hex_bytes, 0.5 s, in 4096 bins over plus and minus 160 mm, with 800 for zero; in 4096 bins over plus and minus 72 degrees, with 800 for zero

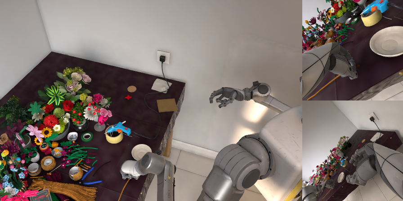R 328 969 953, -77 17 -62, -60 13 79, 40, tips 14 23 134, 25 79 136, 6 79 135, -11 44 71. L -86 1164 655, 0 100 0, 93 0 -37, 0, tips 19 -46 123, 22 -58 125, 7 -47 71, -11 -45 63. Camera 1176, 0 71 71, 100 0 0

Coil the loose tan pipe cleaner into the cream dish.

8008007FF8008008009C080080080080080080080080080080080080085487F5138997E7842FFF8008008008008008008007F37DB8007F67F3
